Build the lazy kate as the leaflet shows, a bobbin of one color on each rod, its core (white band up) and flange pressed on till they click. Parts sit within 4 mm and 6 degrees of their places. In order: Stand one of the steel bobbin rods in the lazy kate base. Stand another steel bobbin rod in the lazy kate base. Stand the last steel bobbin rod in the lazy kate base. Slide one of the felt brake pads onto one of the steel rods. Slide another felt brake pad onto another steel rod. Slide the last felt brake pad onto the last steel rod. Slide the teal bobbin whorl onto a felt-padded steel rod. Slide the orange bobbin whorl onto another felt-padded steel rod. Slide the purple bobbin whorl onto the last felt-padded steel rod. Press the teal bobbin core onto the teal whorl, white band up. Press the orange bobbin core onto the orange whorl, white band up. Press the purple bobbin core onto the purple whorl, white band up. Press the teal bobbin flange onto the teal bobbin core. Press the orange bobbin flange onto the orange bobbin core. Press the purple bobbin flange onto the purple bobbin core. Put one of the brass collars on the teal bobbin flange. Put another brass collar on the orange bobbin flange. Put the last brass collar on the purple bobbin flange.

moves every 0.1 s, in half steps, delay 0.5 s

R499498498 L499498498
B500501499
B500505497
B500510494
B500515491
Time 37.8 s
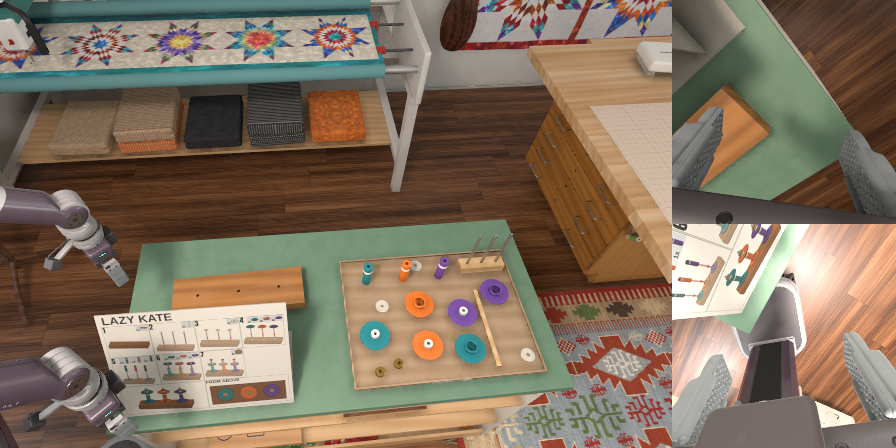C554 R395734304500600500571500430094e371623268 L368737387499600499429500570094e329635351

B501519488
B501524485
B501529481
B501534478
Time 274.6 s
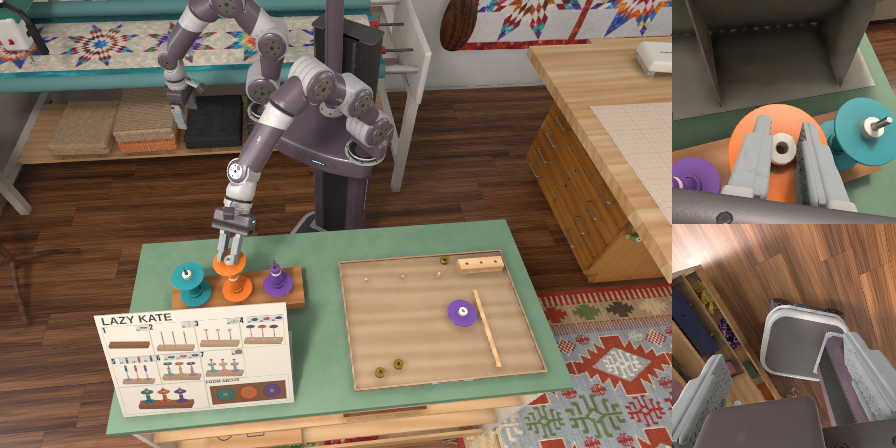C554 R383752545500600500515500599094e434648547 L438741394480571433404500529022e491656468

hold
L501518502
L500534502
L500534502
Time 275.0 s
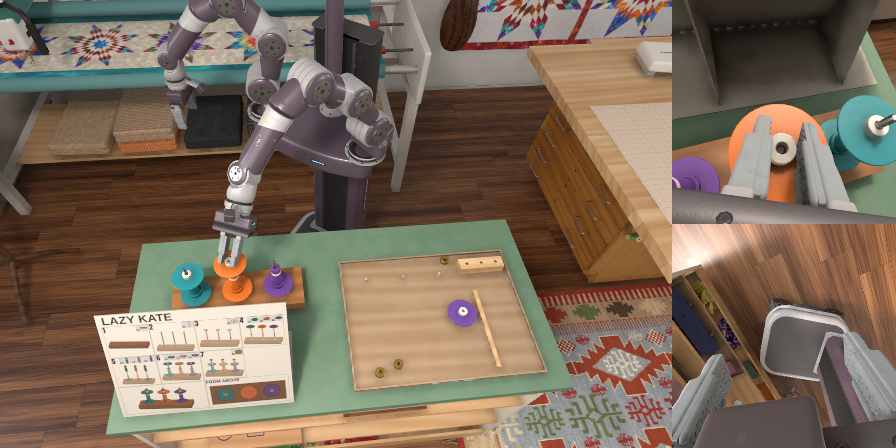C554 R383752545500600500515500599094e434648547 L438743394480571433404500529022e491657467

L501524502
L501520502
L502516500
L504518501
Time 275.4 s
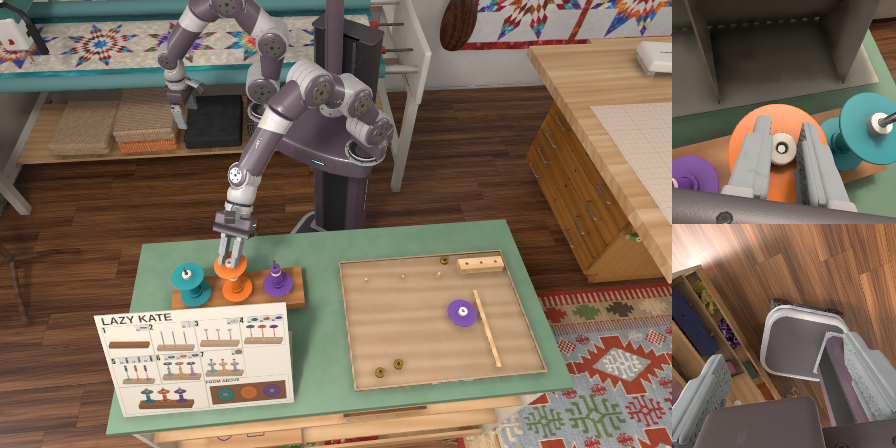C554 R383752545500600500515500599094e434648547 L438747394480571433404500529022e489659466

L504518501
L503522503
L503530503
hold
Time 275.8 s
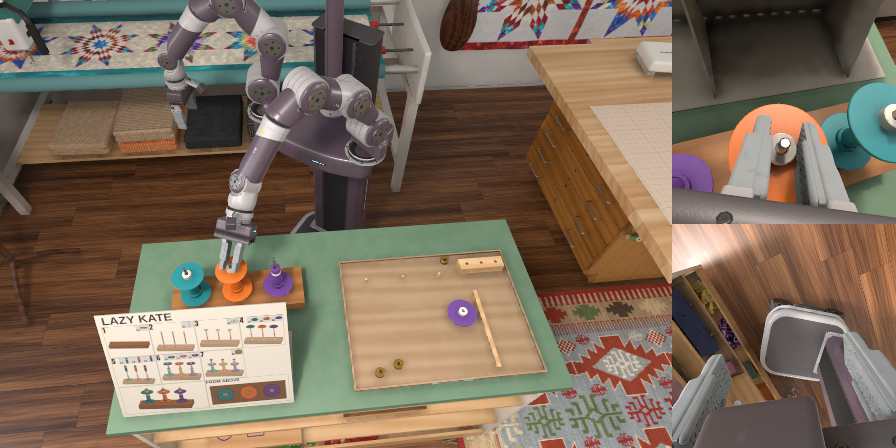C554 R383752545500600500515500599094e434648547 L437752394480571433404500529022e487662465

hold
L504516501
L504506501
L502500500
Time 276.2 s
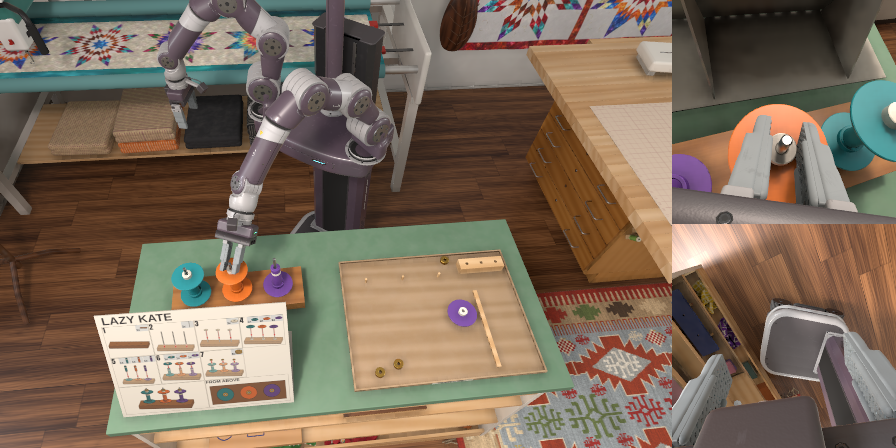C554 R383752546500600500515500599094e434648547 L437752394479569431404500529022e487663465

L502498500
L504496501
hold
hold
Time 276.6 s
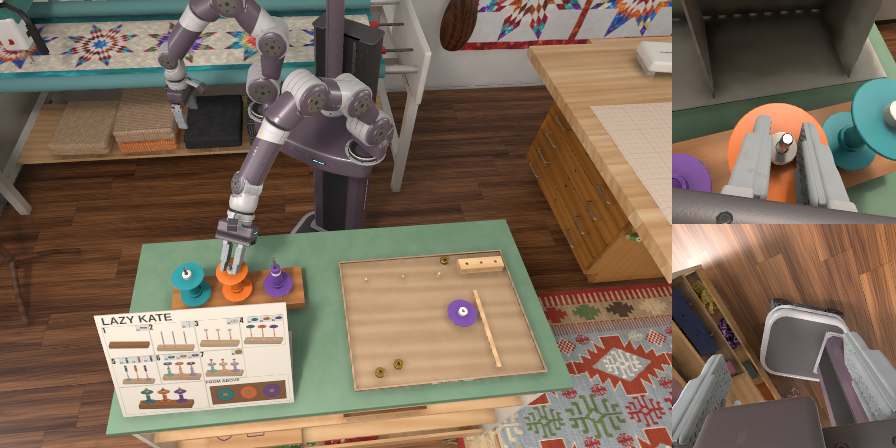C554 R383752545500600500515500599094e434648547 L437753394479570432404500529022e487663465

hold
L502498500500500500515
hold
hold
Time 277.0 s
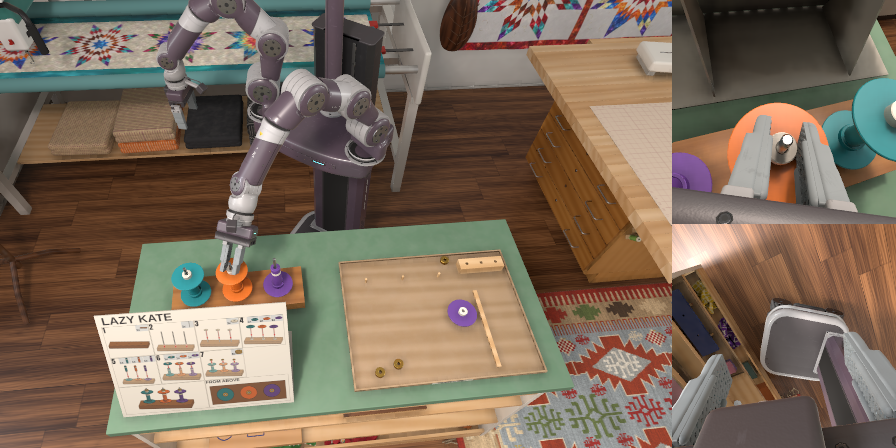C554 R383752545500600500515500599094e434648547 L437753394480571433404500529022e487663465

hold
L501494502
L502468500
L504440501
L504434501
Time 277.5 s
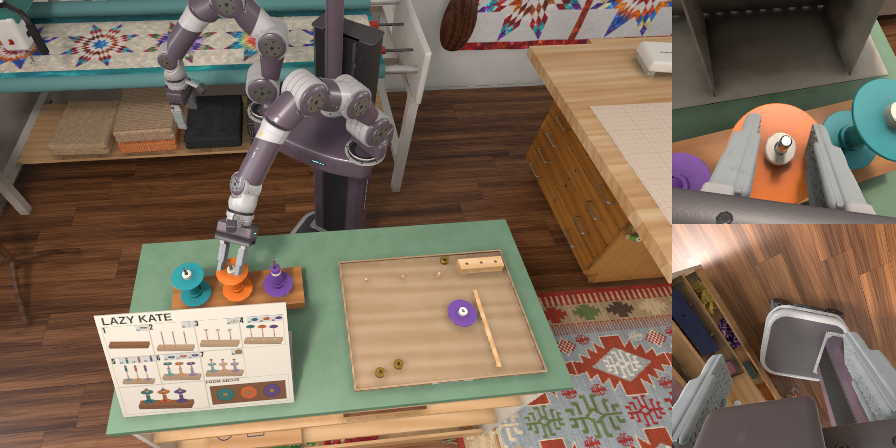C554 R383752545500600500515500599094e434648547 L437753394480571433404500529037e487663465

L504446499
L502470499
L502488499
hold
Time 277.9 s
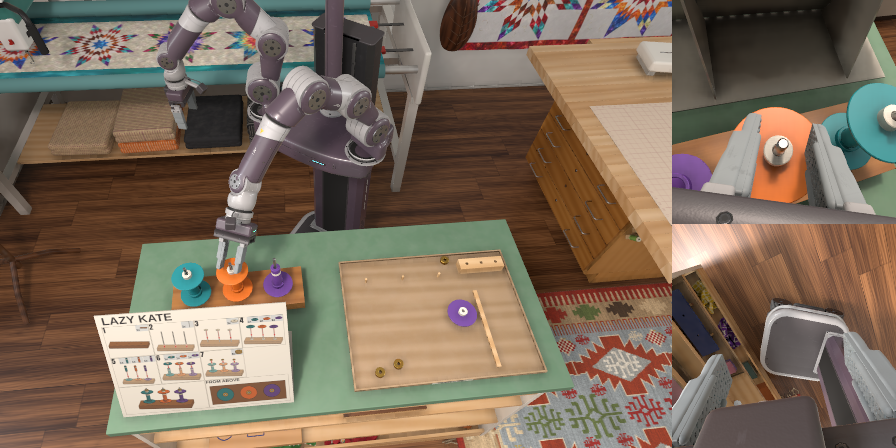C554 R383752545500600500515500599094e434648547 L437747394480571433404500529037e489659466

hold
L536502497498494501500
L572508494498488501500
L599512490500482500500
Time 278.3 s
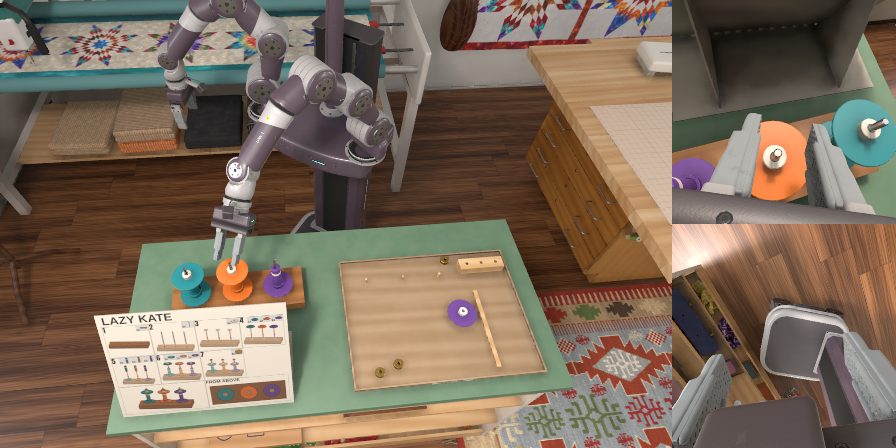C554 R383752545500600500515500599094e434648547 L437739394480571433404500529037e492656468

L613514488502480500500
L619516487500478500500
L620518490500478498500
L620518490500478498500
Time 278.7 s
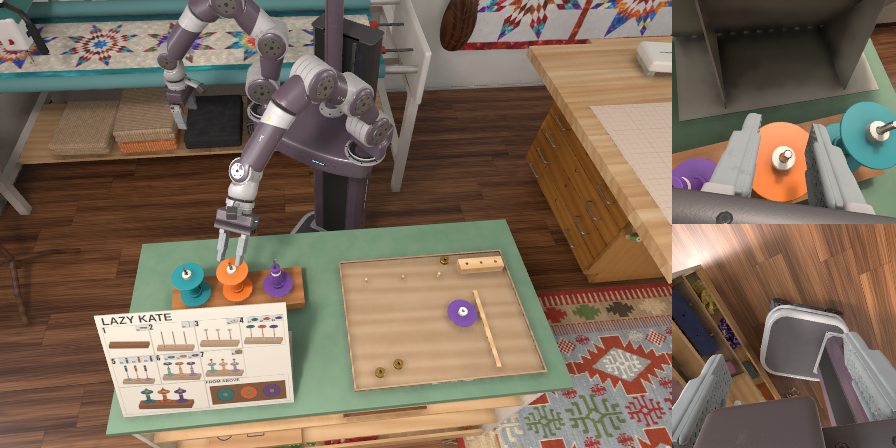C554 R382752545500600500515500599094e434648547 L444740393482570431403500525037e494655468

L622518490500476498500
L620520490500476500500
L620520491500476500500
L620520491500478498500
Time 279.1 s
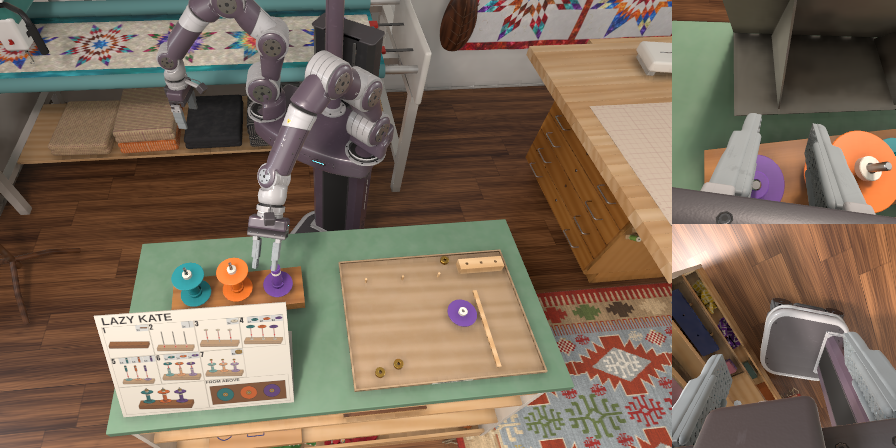C554 R383752545500600500515500599094e434648547 L468744390492571430401500511037e503652468

L622522492500478498500
L621522494500476498500
L619522493500476498500
L619524495499478498500e536514480
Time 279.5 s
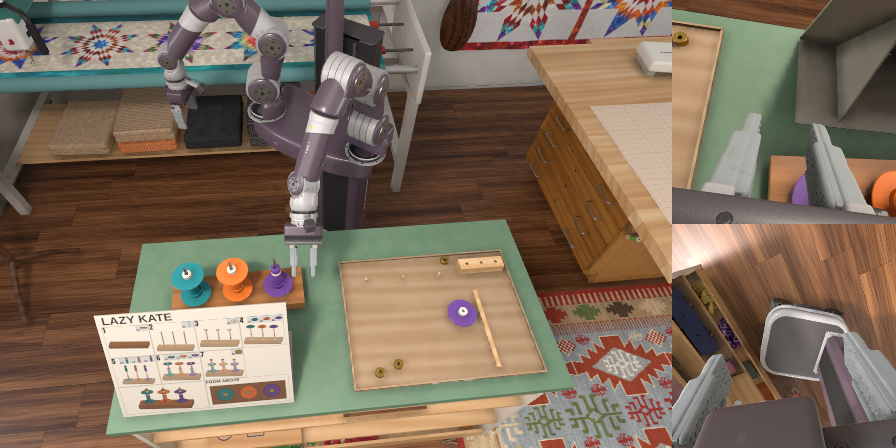C554 R383752545500600500515500599094e434648547 L493748388503571430400499494037e512653467

L619524495498478500500e539514477
L619524495500476500500e541514475
Re502500500 L619526495500476498500e541520477
L618526497500476498500
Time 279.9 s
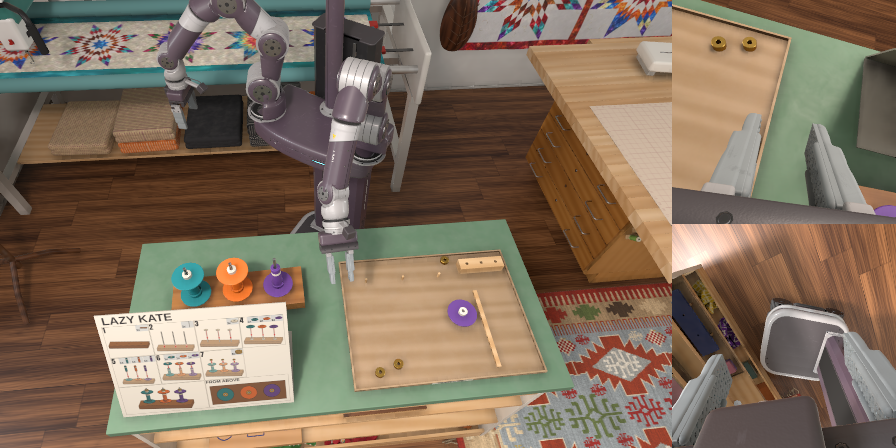C554 R383752545500600500515500599094e434648547 L521753386516571432403500477037e520655465

L618526497499478498500
L618526499499478498500
L618528499500476498500
L616528499500476500500
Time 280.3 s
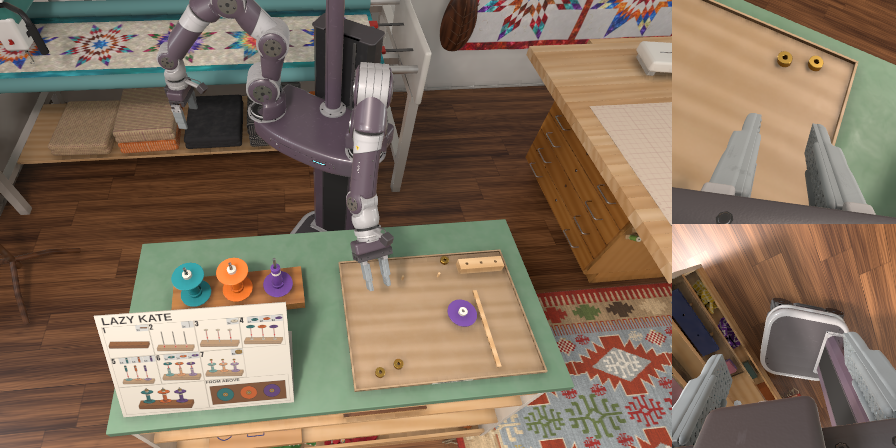C554 R383751545500600500515500599094e434648547 L542758385525571434407499464037e529658460

L615528501500478500500
L611528502499478498500
L603526502499480498500
L582520502500484498500
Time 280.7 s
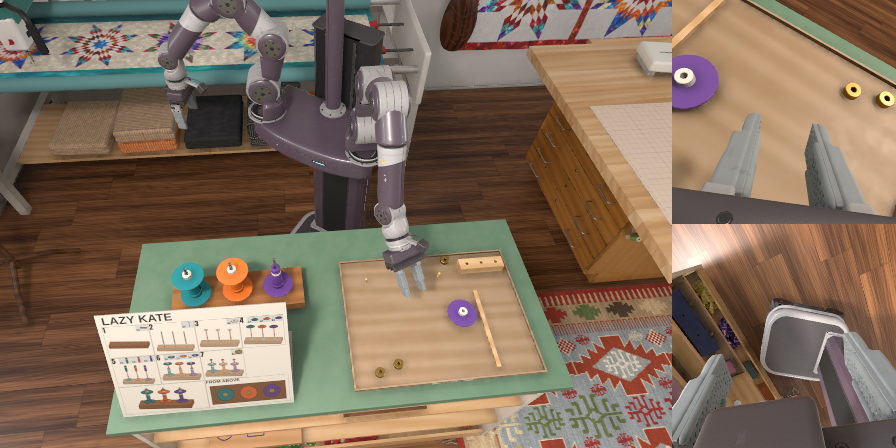C554 R383751545500600500515500599094e434648547 L566764385535571439414500449037e539664456

L559514503500488498500
L532506502
hold
hold
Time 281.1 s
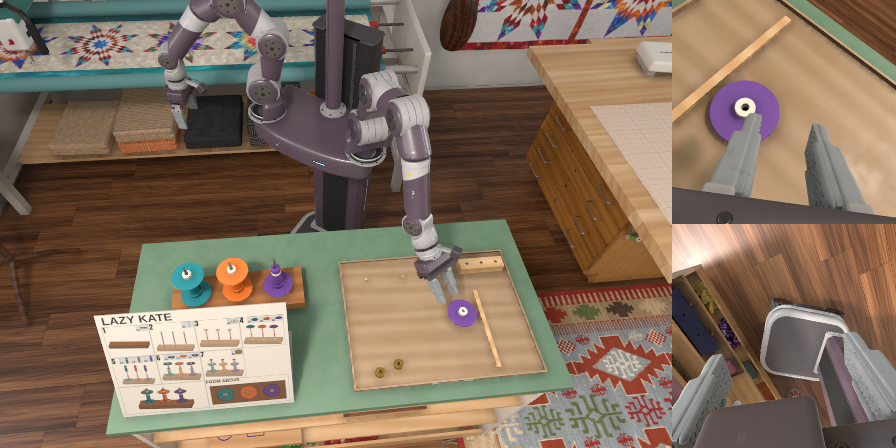C554 R383751545500600500515500599094e434648547 L589770385544571445422499437037e550671451

hold
L500498500
hold
L498498500
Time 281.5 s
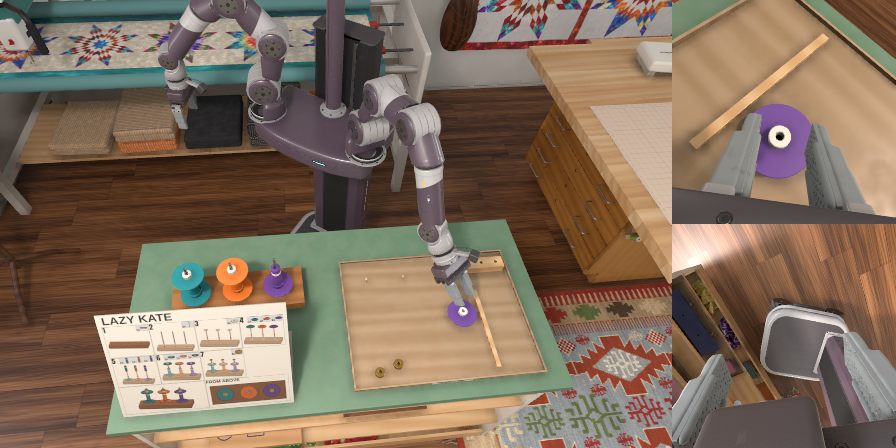C554 R383751545500600500515500599094e434648547 L598773385547571448426500433037e554673450

hold
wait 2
L509522490
L517542482
L517548484
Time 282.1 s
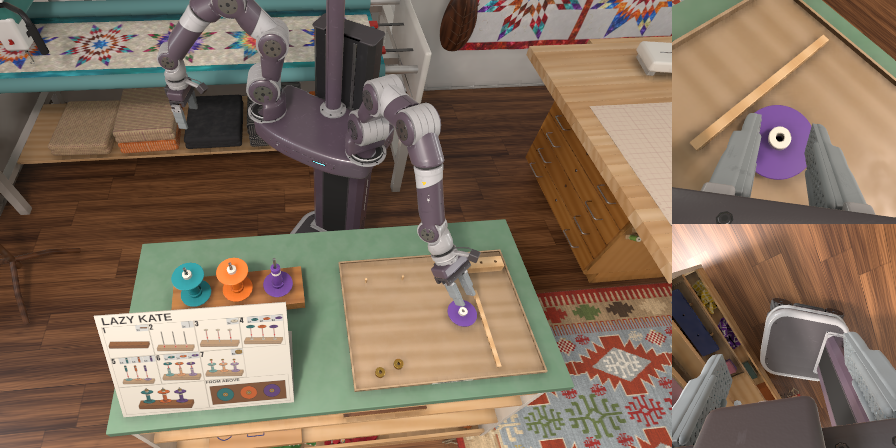C554 R383751545500600500515500599094e434648547 L597773385547571448426500433037e554673450

L511538488
L506532493
L503526497
L502516500
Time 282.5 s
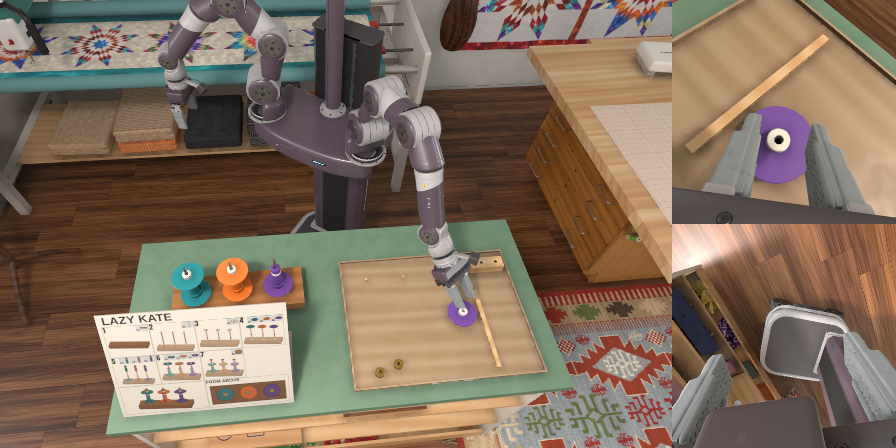C554 R383751545500600500515500599094e434648547 L599777383547571448426500433037e555678447

hold
hold
L498498501500500500462
hold
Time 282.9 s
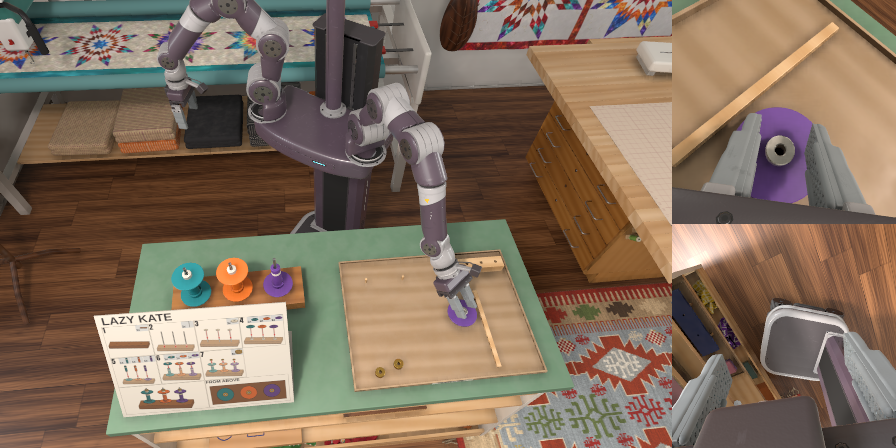C554 R383751545500600500515500599094e434648547 L601785381547571448426500433037e557685444

hold
hold
hold
hold
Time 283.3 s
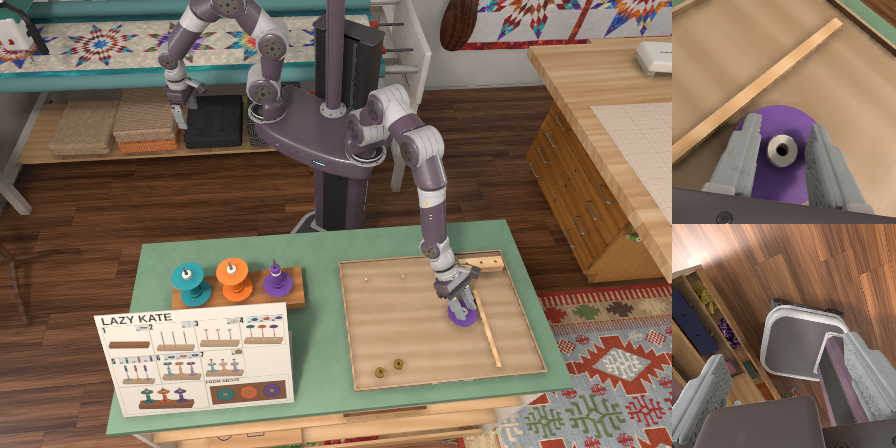C554 R383751545500600500515500599094e434648547 L601786381547571448426500433035e558685444

hold
hold
L500498502
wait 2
L497468503
L491436504500502500500
L472414503500506500500
L450410504500510500500
L427418504500516500500
L412430504500520500500
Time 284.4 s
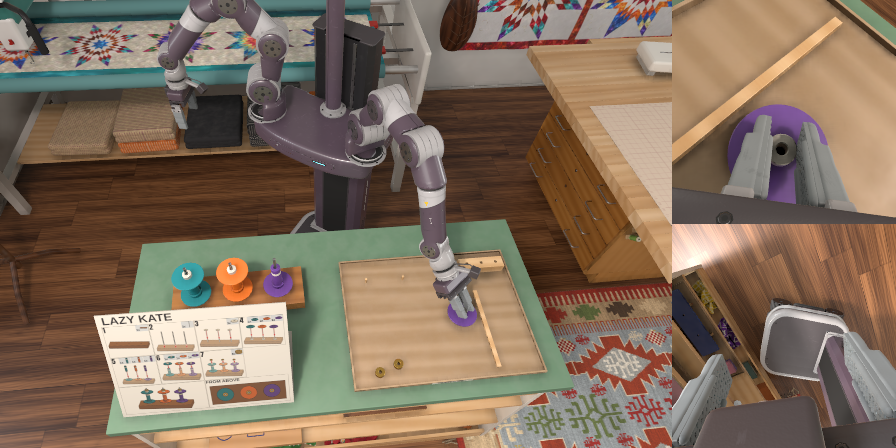C554 R383751545500600500515500599094e434648547 L601785381547571448426500433022e557684444

L402444504500522502500
L396454504500524502500
L391464505500524500500
L389470507502526500500
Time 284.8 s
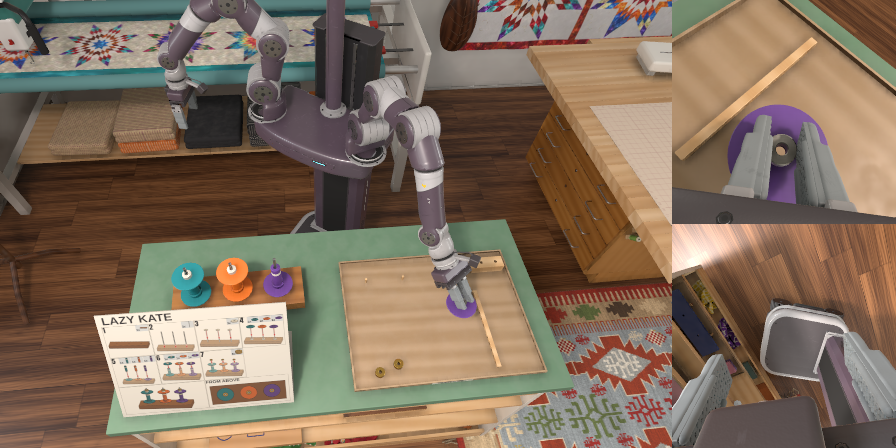C554 R383751545500600500515500599094e434648547 L593768382545571445422500437022e550669452

L387472506501526502500
L386472508500526502500
L386474510500526502500e463476526
Re494496500 L386474510500526502500e466474520
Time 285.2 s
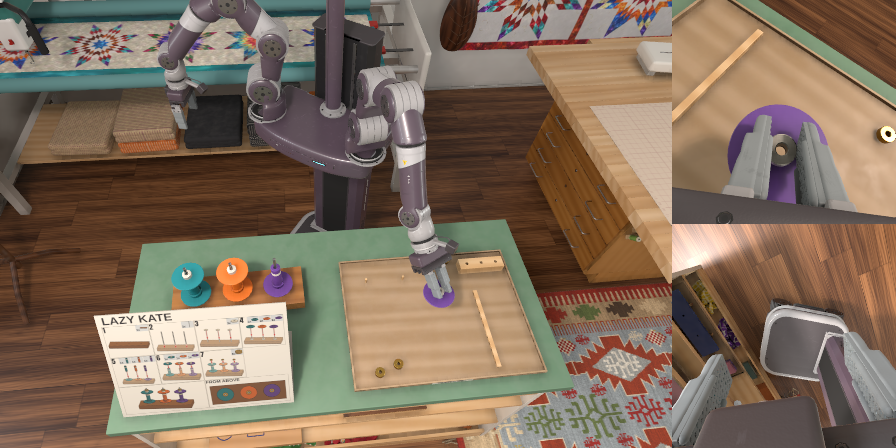C554 R383751545500600500515500599094e434648547 L573757382535570438413500450022e540660459

L387474512500526502500
L387474514500526500500
L387472514500526500500
L386472516501526502500
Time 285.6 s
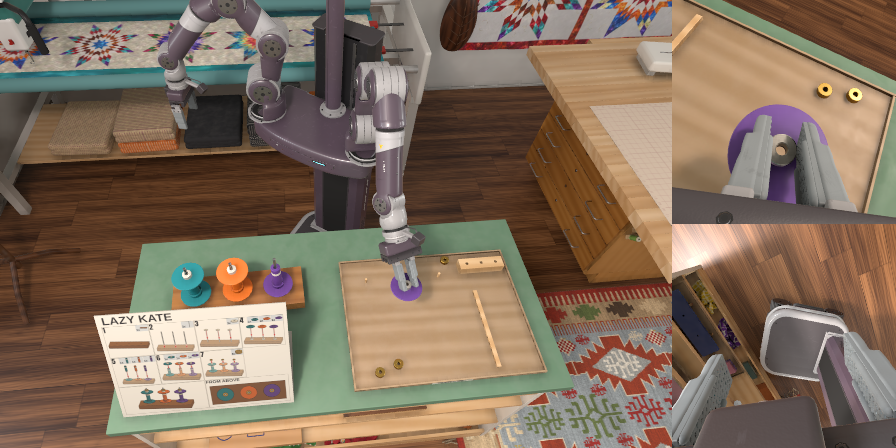C554 R383751545500600500515500599094e434647547 L546751384522571433405500469022e532655465

L388474519501526502500
L388474519500526502500
L387474521500526502500
L387474523500526502500
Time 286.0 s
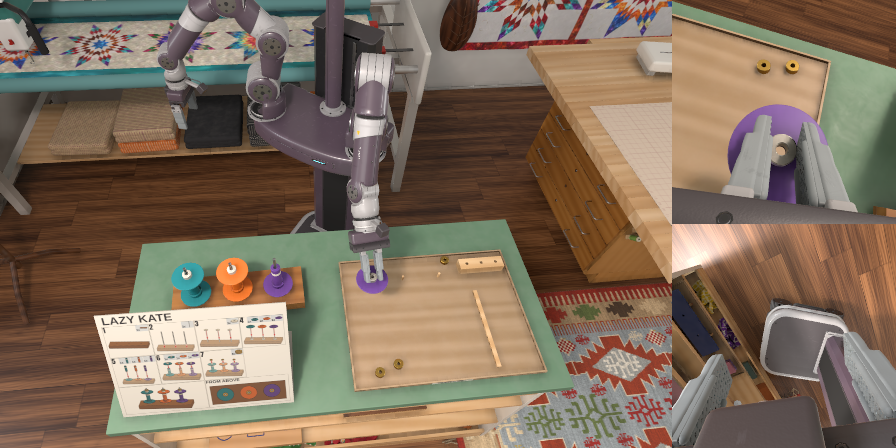C554 R383752545500600500515500599094e434647547 L526746387512570430401501484022e525650469

L387474523500526502500
L389476521500524502500
L396482521500524502500
L406488519501522502500
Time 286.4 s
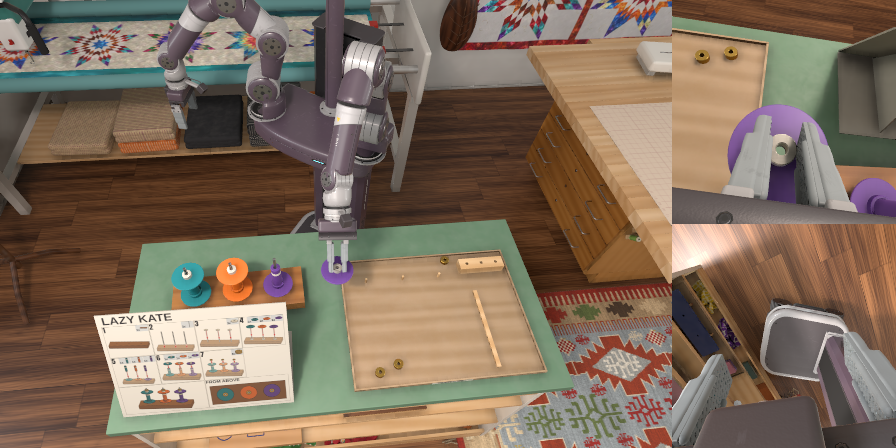C554 R383752545500600500515500599094e434647547 L499741391498571429400501504022e519647473

L430496515501516502500
L456502509500510500500
L478504505500506500500
hold
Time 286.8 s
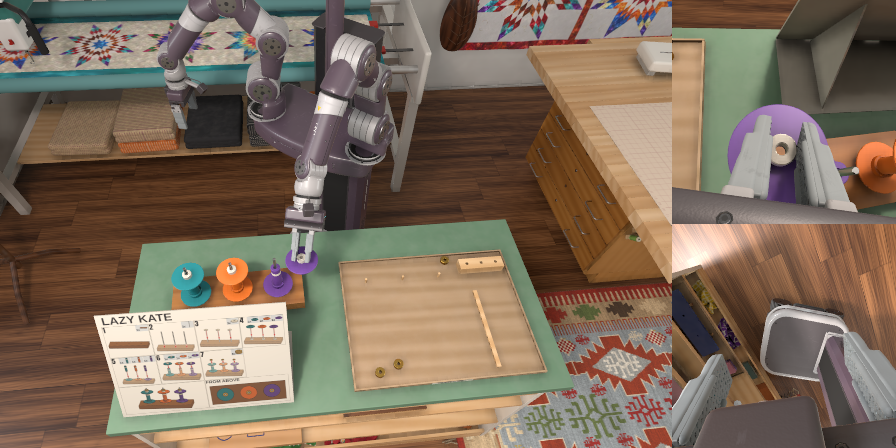C554 R383752545500600500515500599094e434647547 L479737395487571430402501519022e513645474

hold
hold
hold
hold
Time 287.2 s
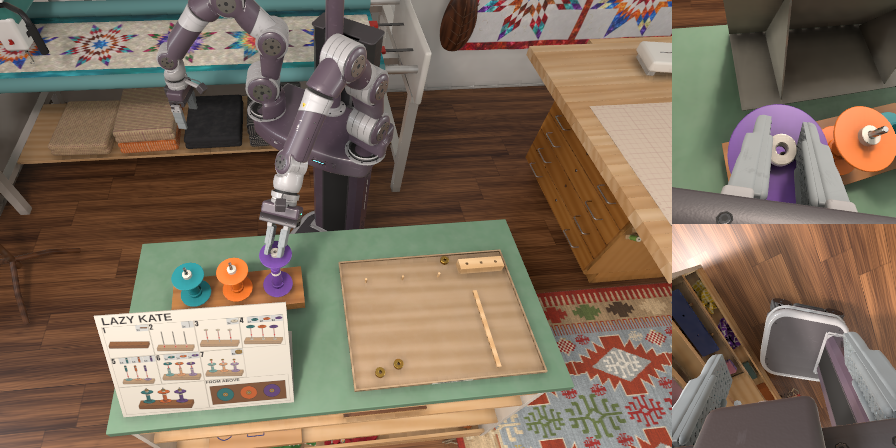C554 R383752545500600500515500599094e434647547 L466737397480571432404500528022e509646474

L504498501
hold
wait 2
Re508508500 L502508500
L502516500
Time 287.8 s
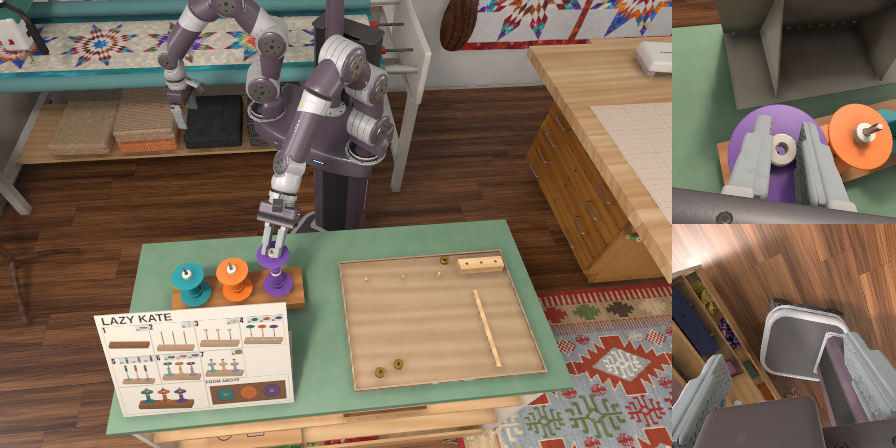C554 R383752545500600500515500599094e434647547 L466737397480571433404500529022e509646474

L504518501
L502514500
L501514502
L501510502
L502506500
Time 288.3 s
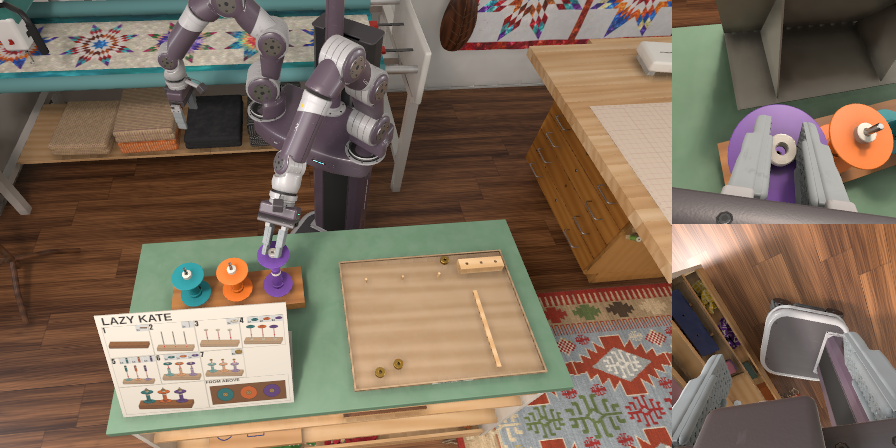C554 R383752545500600500515500599094e435648547 L466739397480571433404500529022e509648474

L504506501
hold
L502500500
hold
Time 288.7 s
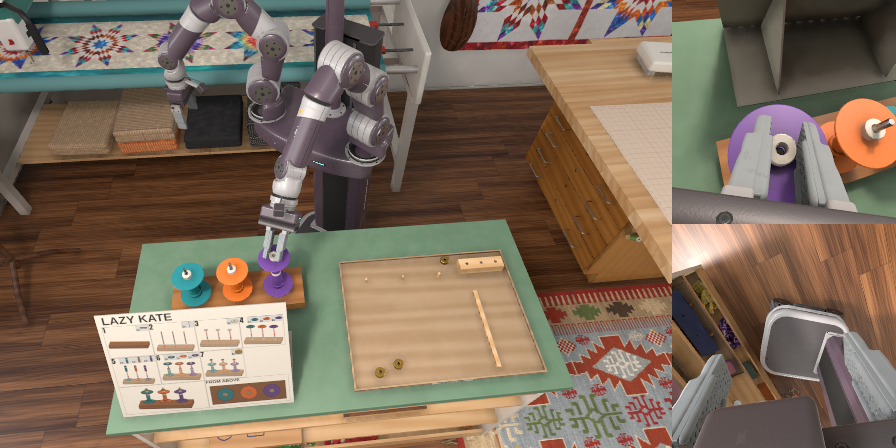C554 R383752545500600500515500599094e434648547 L466742397480571433404500529022e508650473

hold
L501516502
L500534502
L500534502
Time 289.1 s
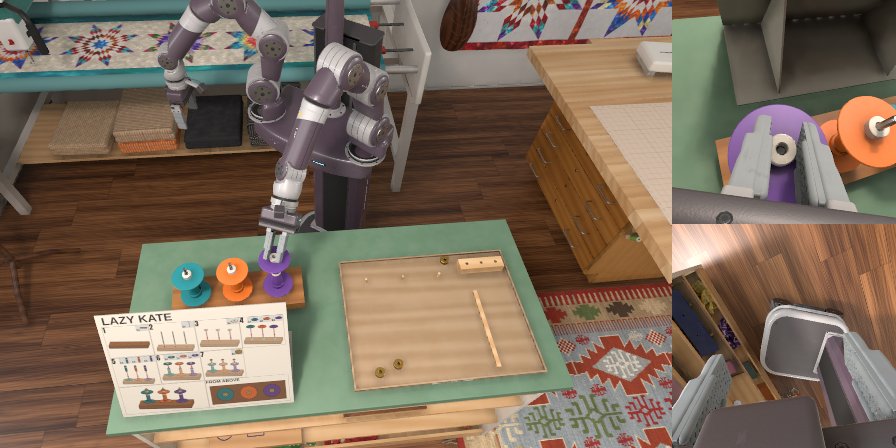C554 R383752545500600500515500599094e434648547 L466743397480571433404500529022e508650472

L501526502
L501520502
L501516502
L501518502
L502518500
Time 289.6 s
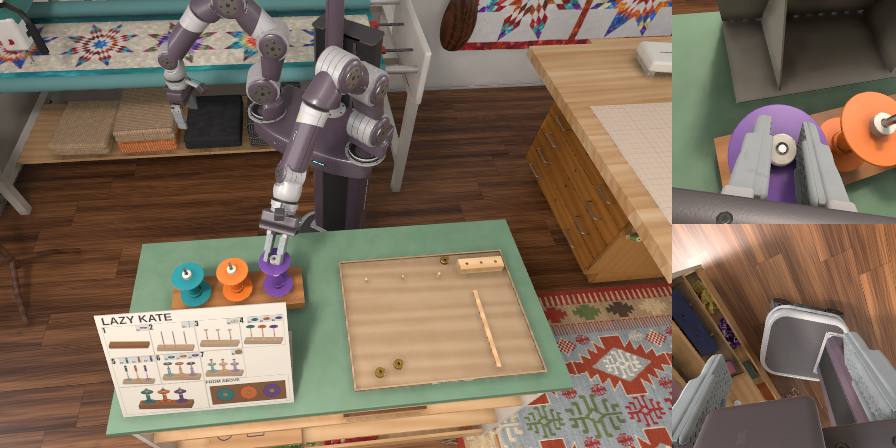C554 R383752545500600500515500599094e434648547 L466748397480571433404500529022e506654470

L503524503
L502530500
L502532500
L502526500
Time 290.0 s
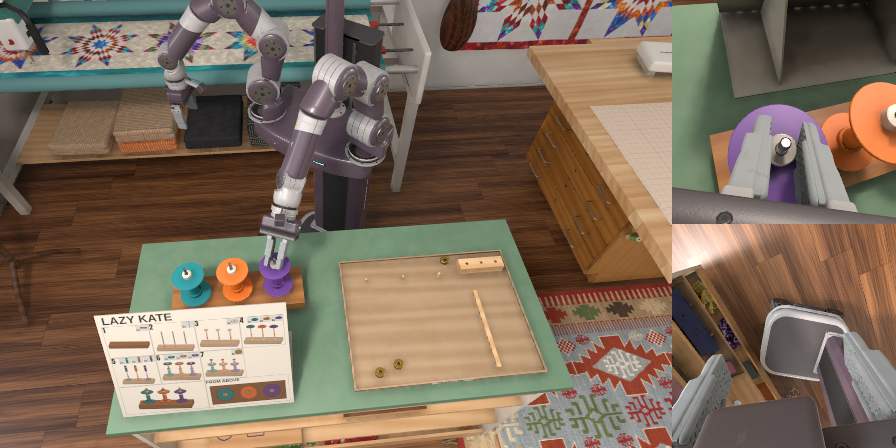C554 R383752545500600500515500599094e434648547 L466752398480571432404500529022e505656469

L504516501
L504508501
L502502500
L501498502
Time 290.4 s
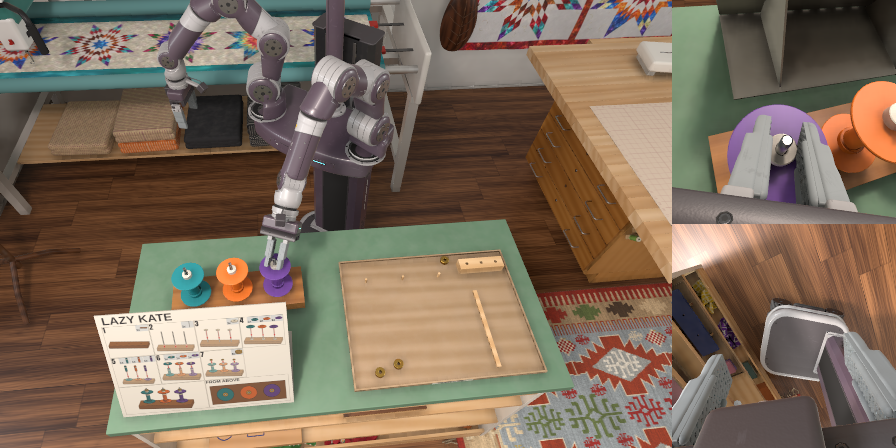C554 R383752546500600500515500599094e434648547 L465753398479569431404500529023e504658469

hold
hold
hold
L502498500500500500516
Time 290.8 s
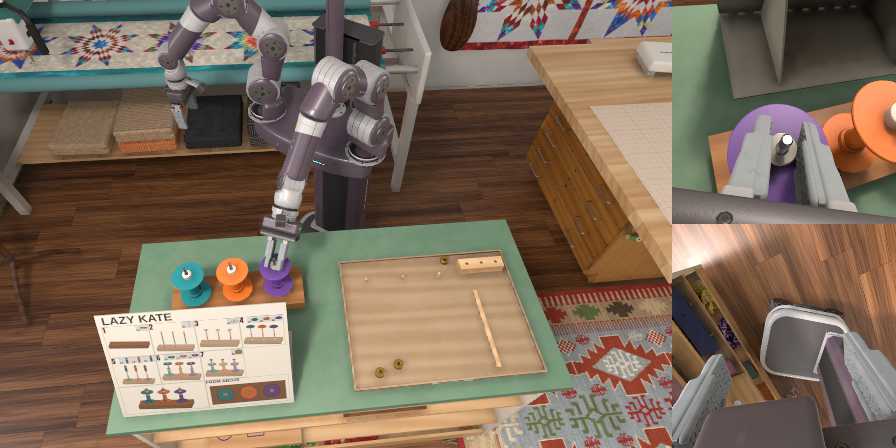C554 R383752545500600500515500599094e434648547 L466753397479570432404500529022e505657469

hold
hold
hold
L502482500
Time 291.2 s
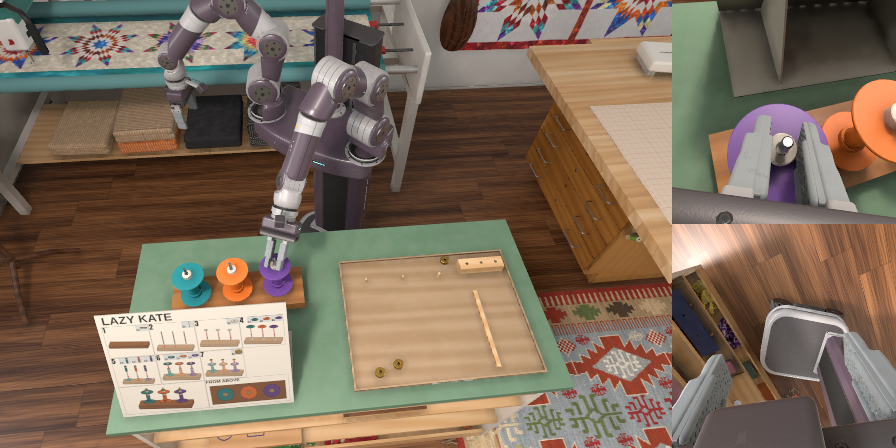C554 R383752545500600500515500599094e435648547 L465753398480571432404500529022e504657469

L502452500
L502436500
L503440503
L502458500
L500480500
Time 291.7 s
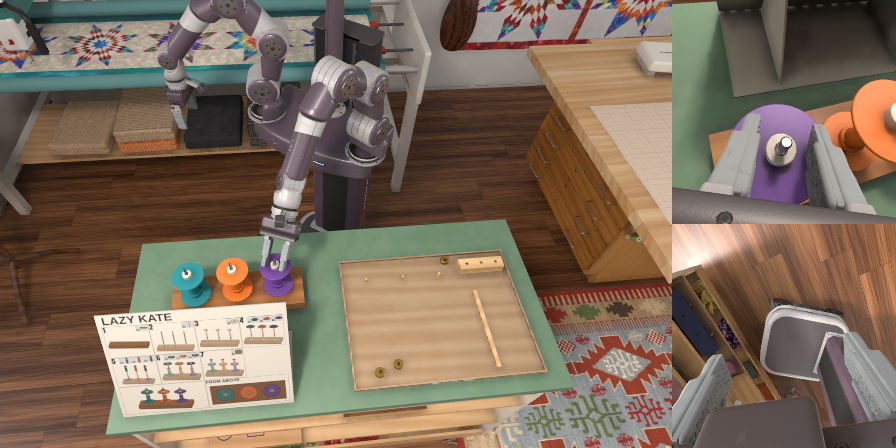C554 R383752545500600500515500599094e434648547 L465752398480571432404500529038e505656470

hold
L502498500
hold
hold
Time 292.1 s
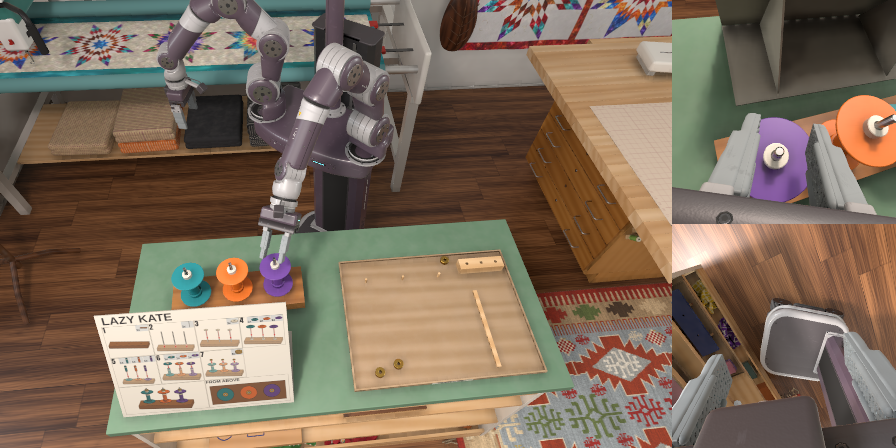C554 R383752545500600500515500599094e434648547 L466741398480571432404500529038e508649474

L525508482500496500500
L552518460500490500500
L573526442500484502500
L584530437500482502500
L589532434500482500500
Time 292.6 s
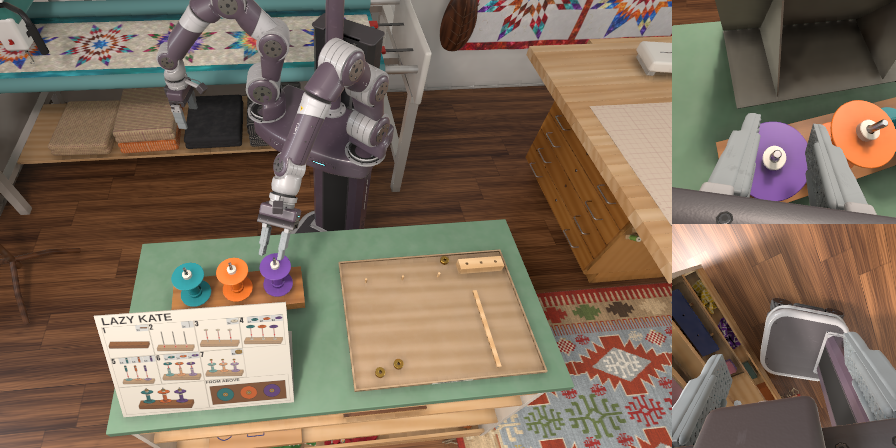C554 R383752545500600500515500599094e434648547 L466739398480571432404500529038e509648474

L589534434500482500500
L587536434498482500500
L587540435498482500500
L587540435500482500500
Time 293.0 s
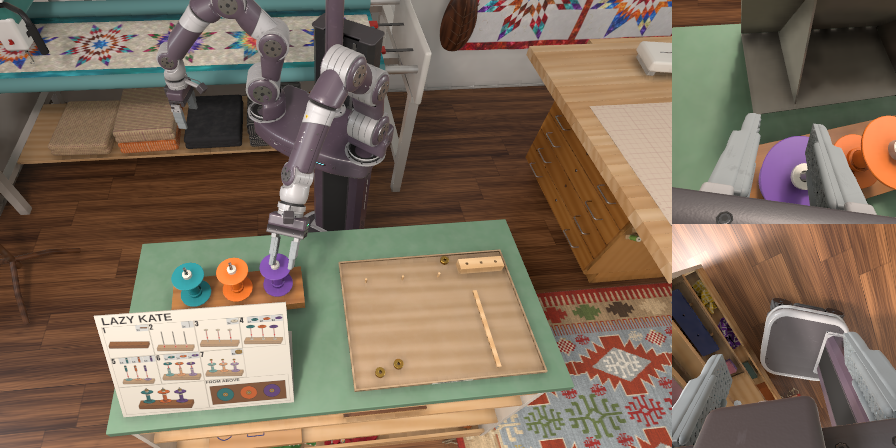C554 R383752545500600500515500599094e434648547 L476744389485571431402500521038e511652467

L586542437500482500500
L586544437499482498500
L586546439499482498500
L586546439498482500500
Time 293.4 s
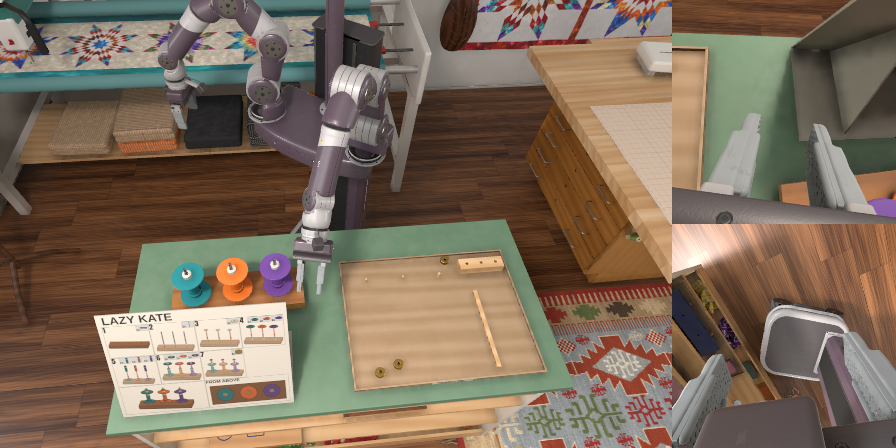C554 R383752545500600500515500599094e434648547 L494751375493571430400499509038e516660458

L584546439498482500500
L580546444498482500500
L575544449498484500500
L560534460498488500500
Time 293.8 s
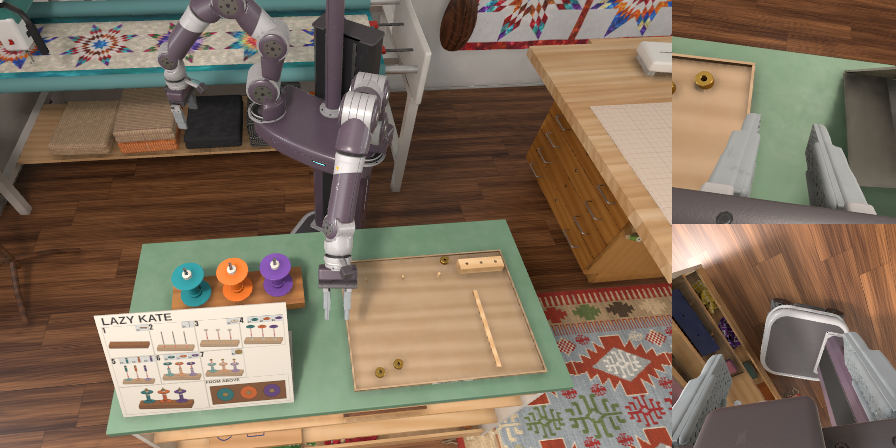C554 R383752545500600500515500599094e434648547 L512761361502571430400500497038e521670446

L542524472498490500500
L522510487
hold
L500496500
